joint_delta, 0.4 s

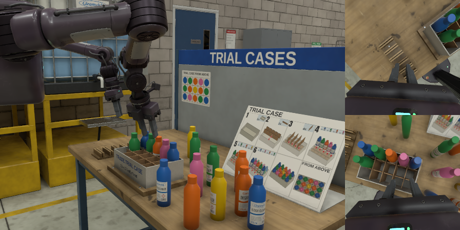R joints 101 29 -112 112 -58 -14 -39, 480 -38 1017, 32 17 -93, 48 -88 0, 38. L joints 111 71 -123 103 -64 4 -93, 487 357 1017, 17 -12 -98, -57 -82 0, 18. Torso joints 835. Base. Camera 73 -1027 1290, 44 88 -19, 89 -45 1

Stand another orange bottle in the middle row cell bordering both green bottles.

R529675467546505548345500 L500500500499500500499500 B500500500
